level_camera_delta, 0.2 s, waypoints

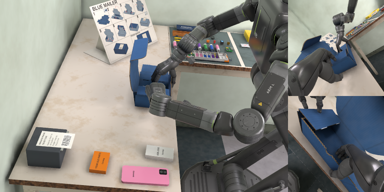R 173 855 1399, 8 100 2, -96 9 -26, 56, tips 16 13 124, 20 88 124, 4 80 125, -12 79 121, -27 81 109. L 125 803 1198, -2 85 53, 3 53 -85, 33, tips 15 -13 125, 14 -79 125, 6 -44 74, -10 -40 66, -21 -39 59. Base. Camera 1694, 5 55 83, 100 -9 0

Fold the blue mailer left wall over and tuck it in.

R506515501502499494499t500501500i502498501m500500500r500500500l500500500 L499513493496499499483t500500500i502517498m500500500r500500500l500500500 B500500500
